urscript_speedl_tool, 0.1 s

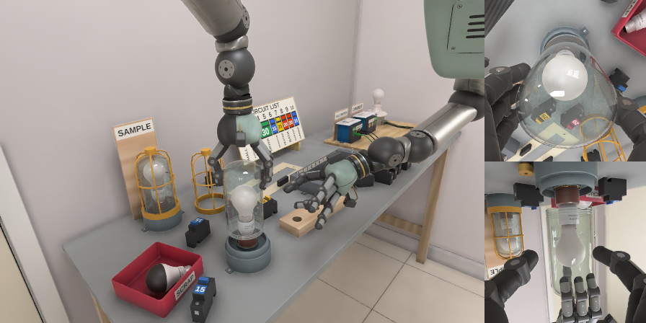R 103 345 615, -93 34 -16, 18 1 -98, 57, tips 0 -38 145, 23 100 131, 0 36 146, -23 99 132. L -17 279 587, 0 100 0, -100 0 4, 82, tips 0 52 145, 23 -42 147, 0 -48 146, -23 -42 146. Base. Camera 494, -2 38 93, 100 6 0

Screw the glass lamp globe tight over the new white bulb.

speedl(in_tool([0.000, 0.000, 0.000, 0.00, 0.00, 0.00]), a=5) # right
rq_move(140) # right
set_thumb([0.000, 0.000, 0.000]) # right
set_index([0.000, 0.000, 0.000]) # right
set_middle([0.000, 0.000, 0.000]) # right
set_ring([0.000, 0.000, 0.000]) # right
speedl(in_tool([0.001, -0.009, 0.085, -0.06, -0.02, -0.11]), a=5) # left
rq_move(119) # left
set_thumb([0.000, 0.000, 0.000]) # left
set_index([0.000, 0.000, 0.000]) # left
set_middle([0.000, 0.000, 0.000]) # left
set_ring([0.000, 0.000, 0.000]) # left
set_base([0.000, 0.000, 0.00])
